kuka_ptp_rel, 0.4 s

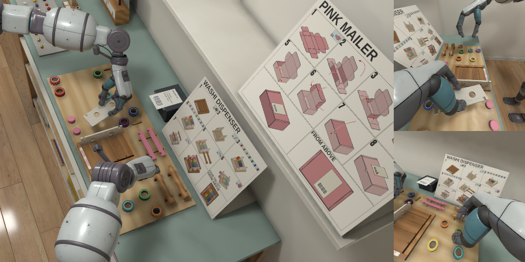R joints 77 55 -62 111 50 -58 61, 735 -170 154, 0 32 -95, 100 2 1, 44, tips 21 26 153, 30 90 155, 6 90 154. L joints 94 35 -79 65 113 -79 -36, 764 164 112, -50 -1 -87, -33 93 18, 19, tips 22 -31 153, 23 -84 154, 9 -56 79. Torso joints 476. Base. Camera 403 -839 1388, 39 48 -79, 88 -45 16

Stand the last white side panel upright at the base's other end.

R: PTP_REL {A1 -0.05, A2 -0.02, A3 -0.04, A4 0.02, A5 -0.07, A6 0.00, A7 0.05}
R: GRIP(44.1)
L: PTP_REL {A1 3.99, A2 1.43, A3 -5.09, A4 8.02, A5 -7.21, A6 6.38, A7 29.94}
L: GRIP(3.5)
L: SET_thumb({thumb_x 0.8, thumb_y -4.3, thumb_z -1.5})
L: SET_index({index_x 1.0, index_y 3.7, index_z -1.3})
